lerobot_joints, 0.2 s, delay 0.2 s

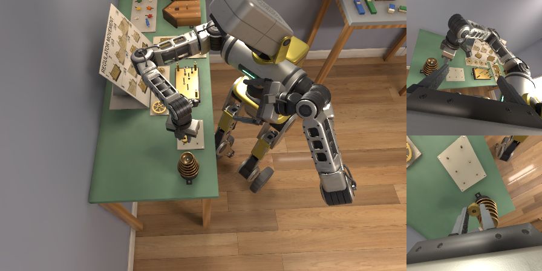R joints 85 27 -78 107 -91 100 -128, 394 -65 172, 0 0 -100, -46 89 0, 26. L joints 71 50 -16 144 -69 75 45, 249 68 405, 23 -85 -47, -84 -42 34, 110. Torso joints 416. Base. Camera 689 332 1118, -33 -33 -88, -70 72 -1
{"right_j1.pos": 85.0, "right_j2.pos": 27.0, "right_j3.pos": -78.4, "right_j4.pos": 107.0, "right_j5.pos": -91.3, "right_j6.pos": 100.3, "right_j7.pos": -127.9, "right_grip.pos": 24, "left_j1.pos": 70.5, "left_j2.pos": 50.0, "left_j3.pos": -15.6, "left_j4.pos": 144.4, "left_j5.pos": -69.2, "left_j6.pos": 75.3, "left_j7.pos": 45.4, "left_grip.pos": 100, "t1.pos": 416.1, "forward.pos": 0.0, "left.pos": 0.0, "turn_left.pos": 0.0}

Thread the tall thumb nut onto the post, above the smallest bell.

{"right_j1.pos": 87.5, "right_j2.pos": 22.6, "right_j3.pos": -78.7, "right_j4.pos": 101.1, "right_j5.pos": -90.4, "right_j6.pos": 100.7, "right_j7.pos": -145.3, "right_grip.pos": 8, "left_j1.pos": 71.7, "left_j2.pos": 49.6, "left_j3.pos": -15.8, "left_j4.pos": 143.7, "left_j5.pos": -68.7, "left_j6.pos": 75.7, "left_j7.pos": 45.7, "left_grip.pos": 100, "t1.pos": 411.7, "forward.pos": 0.0, "left.pos": 0.0, "turn_left.pos": 0.0}
